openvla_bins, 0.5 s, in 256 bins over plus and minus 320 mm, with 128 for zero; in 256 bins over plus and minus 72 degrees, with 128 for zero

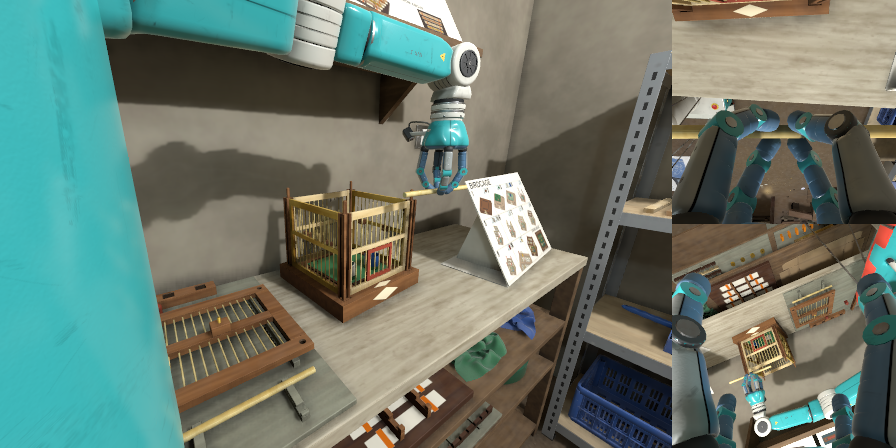R 355 -51 -110, -48 62 62, -71 -69 14, 126, tips 0 -73 123, 72 0 123, 0 72 123, -72 0 123. L 209 -73 534, 0 96 28, 13 -27 95, 13, tips 0 13 123, 14 0 122, 0 -13 123, -13 0 123. Base. Head 55 16. Camera 355, 0 -96 -28

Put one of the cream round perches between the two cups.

128 128 128 128 128 128 255 128 128 128 128 128 128 128 128 128 128 128 128 100 121 152 128 125 126 0 128 128 128 128 128 128 128 128 128 128 128 128 128 128 128 128 128
